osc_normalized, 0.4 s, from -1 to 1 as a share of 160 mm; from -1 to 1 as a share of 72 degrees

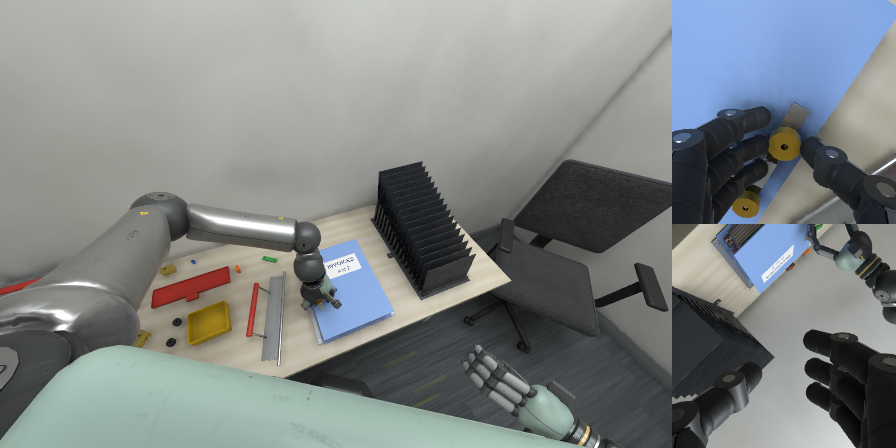R 273 -277 239, 68 69 -26, -41 65 64, 32, tips 0 -26 145, 23 23 147, 0 24 147, -23 24 146. L 397 117 79, 5 -3 -100, -81 59 -6, 23, tips 0 21 145, 23 -19 146, 0 -19 147, -23 -19 147. Base. Head 10 50. Camera 130 11 797, 63 11 -77, 17 -98 0

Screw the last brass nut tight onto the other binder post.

[-0.001, 0.003, 0.001, 0.000, 0.000, 0.000, 0.49, 0.000, 0.000, 0.000, 0.000, 0.000, 0.000, 0.000, 0.000, 0.000, 0.000, 0.000, 0.000, -0.003, 0.003, -0.001, 0.002, 0.001, -0.281, 0.92, 0.000, -0.040, -0.016, 0.000, 0.021, -0.006, 0.000, 0.016, -0.009, 0.000, 0.009, -0.006, 0.000, 0.000, 0.000, 0.000, 0.000]
